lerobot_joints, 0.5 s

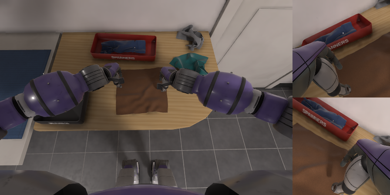R joints 45 38 -73 101 11 -53 73, 420 -74 50, -3 16 -99, 100 9 -1, 28, tips 15 17 124, 15 76 125, 6 43 74, -10 40 66. L joints 40 42 -65 103 12 -54 73, 433 122 63, 1 -17 -99, -100 -3 0, 27, tips 15 -18 125, 15 -76 125, 6 -43 74, -10 -40 66. Torso joints 517. Base. Head 0 66. Camera 89 0 639, 41 0 -91, 0 -100 0
{"right_j1.pos": 45.2, "right_j2.pos": 38.0, "right_j3.pos": -73.4, "right_j4.pos": 100.6, "right_j5.pos": 11.4, "right_j6.pos": -53.1, "right_j7.pos": 72.9, "right_grip.pos": 29, "right_thumb_x.pos": 14.8, "right_thumb_y.pos": 17.1, "right_thumb_z.pos": 124.3, "right_index_x.pos": 14.9, "right_index_y.pos": 76.1, "right_index_z.pos": 125.4, "right_middle_x.pos": 6.5, "right_middle_y.pos": 43.5, "right_middle_z.pos": 74.1, "right_ring_x.pos": -10.2, "right_ring_y.pos": 40.3, "right_ring_z.pos": 66.0, "left_j1.pos": 40.4, "left_j2.pos": 42.4, "left_j3.pos": -64.9, "left_j4.pos": 103.0, "left_j5.pos": 11.5, "left_j6.pos": -53.9, "left_j7.pos": 72.9, "left_grip.pos": 28, "left_thumb_x.pos": 15.2, "left_thumb_y.pos": -18.0, "left_thumb_z.pos": 124.6, "left_index_x.pos": 14.8, "left_index_y.pos": -75.6, "left_index_z.pos": 125.2, "left_middle_x.pos": 6.5, "left_middle_y.pos": -43.4, "left_middle_z.pos": 73.9, "left_ring_x.pos": -9.9, "left_ring_y.pos": -40.4, "left_ring_z.pos": 65.9, "t1.pos": 517.2, "forward.pos": 0.0, "left.pos": 0.0, "turn_left.pos": 0.0, "pan.pos": 0.0, "tilt.pos": 66.0}

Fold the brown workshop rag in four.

{"right_j1.pos": 42.7, "right_j2.pos": 37.0, "right_j3.pos": -71.9, "right_j4.pos": 100.8, "right_j5.pos": 7.8, "right_j6.pos": -55.1, "right_j7.pos": 77.0, "right_grip.pos": 29, "right_thumb_x.pos": 14.6, "right_thumb_y.pos": 17.1, "right_thumb_z.pos": 123.8, "right_index_x.pos": 14.8, "right_index_y.pos": 75.9, "right_index_z.pos": 125.4, "right_middle_x.pos": 6.5, "right_middle_y.pos": 43.5, "right_middle_z.pos": 74.2, "right_ring_x.pos": -10.2, "right_ring_y.pos": 40.3, "right_ring_z.pos": 66.1, "left_j1.pos": 36.8, "left_j2.pos": 43.1, "left_j3.pos": -64.9, "left_j4.pos": 103.9, "left_j5.pos": 7.7, "left_j6.pos": -52.7, "left_j7.pos": 74.9, "left_grip.pos": 27, "left_thumb_x.pos": 15.3, "left_thumb_y.pos": -18.1, "left_thumb_z.pos": 124.6, "left_index_x.pos": 14.6, "left_index_y.pos": -76.0, "left_index_z.pos": 125.3, "left_middle_x.pos": 6.4, "left_middle_y.pos": -43.6, "left_middle_z.pos": 73.8, "left_ring_x.pos": -9.9, "left_ring_y.pos": -40.1, "left_ring_z.pos": 65.8, "t1.pos": 517.2, "forward.pos": 0.0, "left.pos": 0.1, "turn_left.pos": 0.0, "pan.pos": 0.0, "tilt.pos": 65.9}
